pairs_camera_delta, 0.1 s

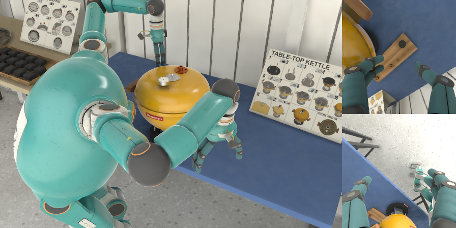R 139 136 1089, -1 82 57, -93 20 -30, 122, tips 0 -70 146, 12 69 146, -12 69 147. L -56 -245 1645, 3 82 57, -20 -55 81, 65, tips 0 42 146, 12 -40 147, -12 -41 147. Base. Camera 987, -1 -82 -57

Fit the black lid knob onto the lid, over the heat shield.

R: position x=+0 y=+0 z=+0 rotation rx=-0.1 ry=+0.0 rz=+0.0 grip=-1 thumb thumb_x=+0 thumb_y=-1 thumb_z=-1 index index_x=+0 index_y=+0 index_z=+0 middle middle_x=+0 middle_y=-1 middle_z=+0 | L: position x=-7 y=+37 z=+41 rotation rx=-0.1 ry=-1.9 rz=-0.7 grip=+1 thumb thumb_x=+0 thumb_y=+0 thumb_z=+0 index index_x=+0 index_y=+0 index_z=+0 middle middle_x=+0 middle_y=+0 middle_z=+0 | base forward=+0 left=+0 turn_left=+0.0
